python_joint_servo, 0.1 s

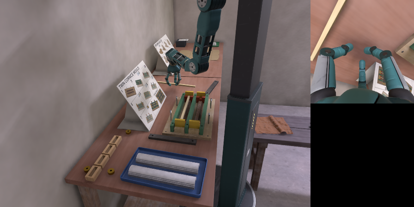R joints 25 7 91 -28 -70 -133, 417 -207 64, 0 1 -100, -37 93 1, 39, tips 0 -35 153, 12 7 152, -30 17 152. Torso joints 829. Base. Camera -350 1054 701, 53 -70 -47, -82 -57 -8
arm.servo_j([0.429, 0.130, 1.596, -0.488, -1.230, -2.330])
arm.gripper.move(0.039)
arm.move_thumb(0.000, -0.035, 0.153)
arm.move_index(0.012, 0.007, 0.152)
arm.move_middle(-0.030, 0.017, 0.152)
torso.move(0.829)
base.move(0.000, 0.000, 0.000)

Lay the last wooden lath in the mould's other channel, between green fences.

arm.servo_j([0.501, 0.286, 1.332, -0.526, -1.150, -2.243])
arm.move_middle(-0.030, 0.018, 0.152)
